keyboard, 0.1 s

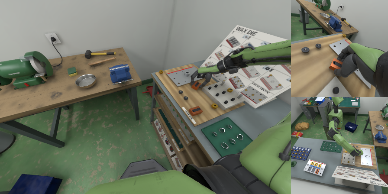R 317 408 441, -11 99 -11, -74 -1 67, 29, tips 15 25 124, 24 69 125, 6 69 125, -10 42 56. Base. Camera 442, 0 77 64, 100 0 0

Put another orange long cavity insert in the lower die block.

> a1 r10 x15
